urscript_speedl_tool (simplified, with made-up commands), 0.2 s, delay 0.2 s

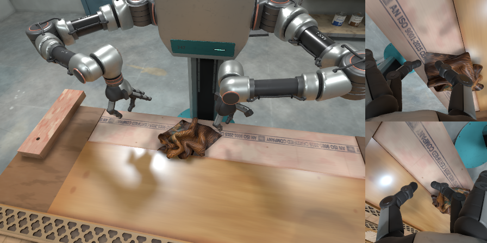R -256 630 602, 0 100 0, 72 0 69, 27, tips 0 -27 144, 23 102 130, 0 18 145, -23 102 130. L 124 685 566, 0 100 0, -70 0 -71, 28, tips 0 28 144, 23 -102 130, 0 -17 145, -23 -102 130. Base. Camera 1456, -4 76 65, 100 6 0

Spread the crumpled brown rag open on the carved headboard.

right: speedl(in_tool([0.000, 0.000, 0.000, 0.00, 0.00, 0.00]), a=5)
right: rq_move(195)
right: set_thumb([0.000, -0.027, 0.006])
right: set_index([0.000, 0.011, -0.011])
right: set_middle([0.000, 0.064, 0.016])
right: set_ring([0.000, 0.011, -0.011])
left: speedl(in_tool([-0.033, 0.029, 0.063, 0.00, 0.00, 0.00]), a=5)
left: rq_move(194)
left: set_thumb([0.000, 0.019, 0.006])
left: set_index([0.000, -0.011, -0.008])
left: set_middle([0.000, -0.055, 0.011])
left: set_ring([0.000, -0.010, -0.008])
set_base([0.000, 0.000, 0.00])
